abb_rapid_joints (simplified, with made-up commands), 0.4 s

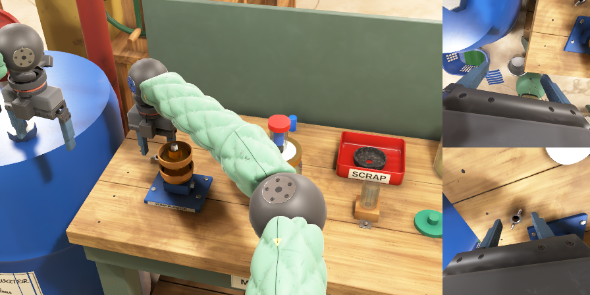R joints 101 -10 -103 48 -73 86 -125, 905 288 848, 0 0 -100, 3 -100 0, 62. L joints 122 64 -106 105 106 -99 40, 714 436 999, 0 0 -100, 0 -100 0, 110. Torso joints 449. Camera 34 -240 1687, 71 30 -64, 36 -93 -3
T_ROB_R: MoveAbsJ [100.8,-9.9,-103.0,48.4,-72.5,85.7,-125.2], v10, fine, tool0;
T_ROB_R: g_MoveTo 62.1;
T_ROB_L: MoveAbsJ [121.9,64.5,-106.4,104.7,105.7,-98.6,39.5], v10, fine, tool0;
T_ROB_L: g_MoveTo 110.0;
Set_torso [449.0];

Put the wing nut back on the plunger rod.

T_ROB_R: MoveAbsJ [100.0,-9.9,-103.1,48.6,-73.1,85.2,-123.5], v40, fine, tool0;
T_ROB_L: MoveAbsJ [121.9,64.5,-106.3,104.8,105.8,-98.7,39.5], v10, fine, tool0;
